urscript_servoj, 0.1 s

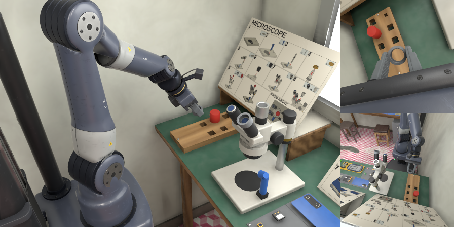R joints -27 10 115 -32 28 61, 442 136 175, 55 1 -83, -13 -99 -9, 35. Torso joints 408. Base. Camera -2 -611 766, 34 75 -57, 89 -45 -6
servoj([-0.4776, 0.1704, 2.0066, -0.5512, 0.4909, 1.0614])
rq_move(174)
set_torso([0.408])
set_base([0.000, 0.000, 0.0000])

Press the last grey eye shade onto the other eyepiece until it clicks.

servoj([-0.4639, 0.0876, 2.0272, -0.6280, 0.5507, 1.2361])
rq_move(253)
set_base([0.000, 0.000, 0.0002])
